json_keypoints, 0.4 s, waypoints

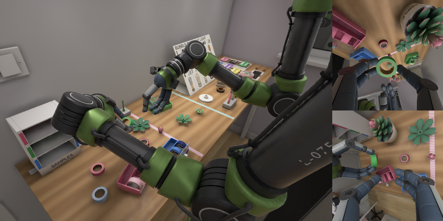R 445 -63 994, 33 39 -86, -33 -80 -50, 31, tips 0 -24 145, 12 24 146, -12 23 146. L 515 -1 957, -25 -57 -78, 69 -67 27, 38, tips 0 27 145, 12 -28 146, -12 -28 146. Base. Camera 240 413 1354, 24 -78 -58, -95 -32 4
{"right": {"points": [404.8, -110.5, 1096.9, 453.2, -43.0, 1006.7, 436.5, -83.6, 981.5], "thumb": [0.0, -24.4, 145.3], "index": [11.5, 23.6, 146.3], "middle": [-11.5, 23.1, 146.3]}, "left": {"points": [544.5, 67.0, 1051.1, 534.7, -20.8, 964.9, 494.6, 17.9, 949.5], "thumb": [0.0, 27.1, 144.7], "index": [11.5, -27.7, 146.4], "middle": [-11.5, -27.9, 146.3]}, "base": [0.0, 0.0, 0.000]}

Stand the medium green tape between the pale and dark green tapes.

{"right": {"points": [411.6, -119.2, 1094.1, 475.1, -44.4, 1020.6, 459.3, -79.9, 988.2], "thumb": [0.0, -24.2, 145.4], "index": [11.5, 23.0, 146.2], "middle": [-11.5, 22.9, 146.2]}, "left": {"points": [535.4, 54.8, 1046.5, 516.0, -40.4, 972.8, 485.1, -13.4, 958.9], "thumb": [0.0, 16.5, 141.9], "index": [11.5, -17.8, 144.4], "middle": [-11.5, -19.4, 144.2]}, "base": [-0.3, -0.1, 0.000]}
